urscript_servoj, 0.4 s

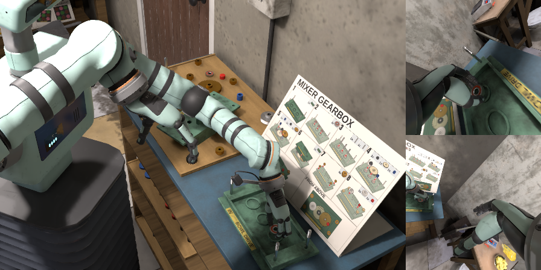R joints 126 70 -77 110 -118 107 -145, 432 -137 1312, 0 0 -100, 100 0 0, 81, tips 13 -10 103, 18 89 104, 3 90 105. L joints 52 28 -38 70 71 -68 13, 603 100 884, 0 0 -100, -76 64 0, 24, tips 12 -20 104, 20 -56 105, 5 -58 105. Torso joints 295. Base. Camera 711 -659 1848, -28 70 -65, 93 37 0
servoj([2.2015, 1.2169, -1.3369, 1.9216, -2.0590, 1.8709, -2.5344]) # right
rq_move(0) # right
set_thumb([0.013, -0.010, 0.103]) # right
set_index([0.018, 0.089, 0.104]) # right
set_middle([0.003, 0.090, 0.105]) # right
servoj([0.9162, 0.4808, -0.6697, 1.2190, 1.2430, -1.1876, 0.2337]) # left
rq_move(179) # left
set_thumb([0.012, -0.020, 0.104]) # left
set_index([0.020, -0.056, 0.105]) # left
set_middle([0.005, -0.058, 0.105]) # left
set_torso([0.295])
set_base([0.000, 0.000, 0.0000])

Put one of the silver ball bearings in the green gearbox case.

servoj([0.9053, 0.4664, -0.6747, 1.1908, 1.2257, -1.1542, 0.2066]) # left
rq_move(226) # left
set_thumb([0.015, -0.040, 0.098]) # left
set_index([0.018, -0.046, 0.102]) # left
set_middle([0.005, -0.048, 0.101]) # left
